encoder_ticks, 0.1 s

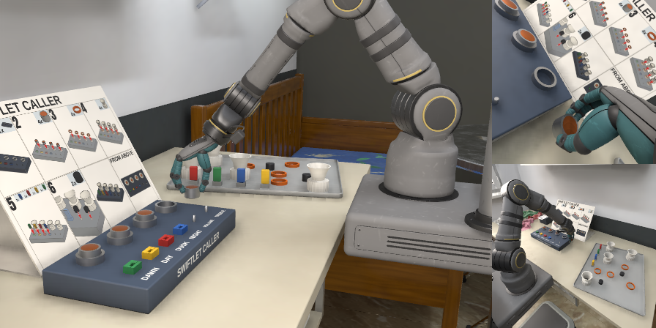R joints -27 29 -31 115 89 24 -96, 521 45 65, 0 1 -100, 94 34 0, 27, tips 12 19 104, 20 58 105, 5 59 105. Torso joints 531. Base. Camera 74 1064 395, 30 -92 -24, -95 -31 1
1737,2383,1692,3361,3058,2324,959,27,12,19,104,20,58,105,5,59,105,531,0,0,2048

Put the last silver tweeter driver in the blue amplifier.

1596,2347,1617,3318,2846,2311,1246,12,14,33,101,19,50,104,5,52,103,531,0,0,2048
